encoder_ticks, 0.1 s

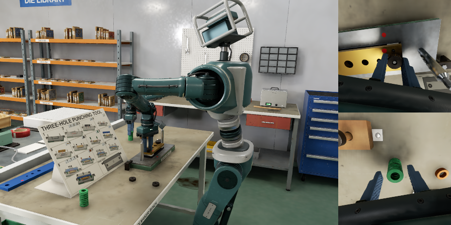R joints 74 18 -90 37 -96 73 6, 626 -227 53, 3 1 -100, -23 97 0, 52. L joints 91 22 -118 108 -98 63 -113, 374 64 71, -1 0 -100, 35 94 0, 28. Torso joints 466. Base. Camera -210 1334 561, 34 -92 -21, -94 -35 2
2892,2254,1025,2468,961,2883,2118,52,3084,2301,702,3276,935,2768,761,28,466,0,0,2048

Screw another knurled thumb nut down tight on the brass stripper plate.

2892,2254,1025,2469,961,2883,2118,12,3084,2301,702,3277,935,2768,756,52,466,0,0,2048
